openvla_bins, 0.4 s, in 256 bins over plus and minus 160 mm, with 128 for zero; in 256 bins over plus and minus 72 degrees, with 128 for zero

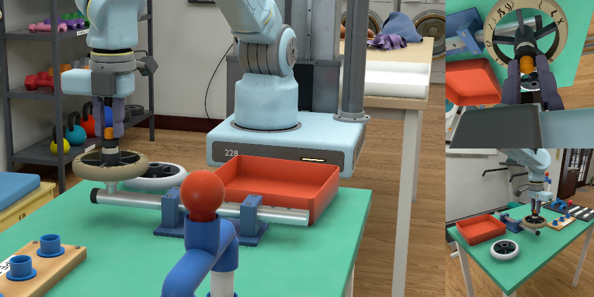R -165 -30 1133, -1 96 27, -96 -8 27, 19. Camera 1198, 1 -97 -26

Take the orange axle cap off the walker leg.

128 128 128 128 128 128 0
